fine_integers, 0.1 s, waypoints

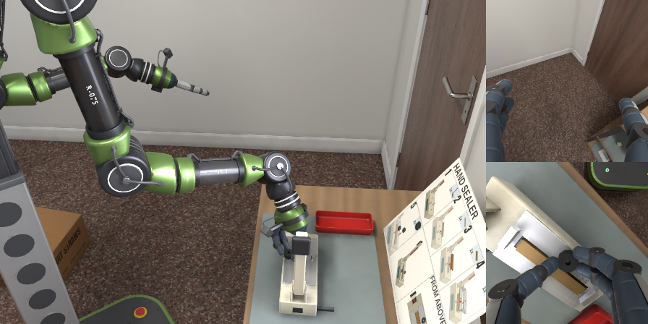R 441 -366 89, -1 1 -100, -14 99 1, 17, tips 0 -18 145, 12 16 146, -12 17 146. L 470 205 301, 78 26 -57, 31 -95 0, 126, tips 0 75 145, 12 -74 147, -12 -74 147. Base. Camera -88 -1039 1010, 41 69 -60, 84 -54 -3
44124,-36563,8940,2197,-31235,-173,1711,0,-1786,14484,1151,1568,14597,-1151,1701,14632,47018,20534,30096,-26301,-4208,-13669,12610,0,7518,14543,1151,-7405,14655,-1152,-7406,14655,0,0,0

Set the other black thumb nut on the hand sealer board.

44163,-36607,9130,13853,-28168,-40,222,0,-797,14173,1152,919,14380,-1151,836,14326,46996,20582,30089,-26294,-4210,-13684,12610,0,7519,14542,1152,-7410,14652,-1152,-7410,14652,10,12,6
